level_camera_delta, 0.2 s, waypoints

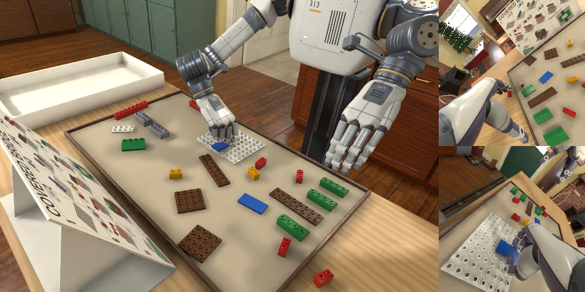R 20 488 696, 0 100 0, 70 0 -72, 11, tips 17 29 107, 17 67 108, 6 43 74, -10 40 65, -21 39 59. L 258 339 465, 0 100 0, 72 0 69, 96, tips 15 12 123, 21 -106 124, 4 -106 125, -13 -107 122, -28 -104 102. Base. Camera 519, 2 59 81, 100 -3 0

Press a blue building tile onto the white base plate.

R500503500500500500497t500499500i501495500m500500500r500500500l500500501 L500500500
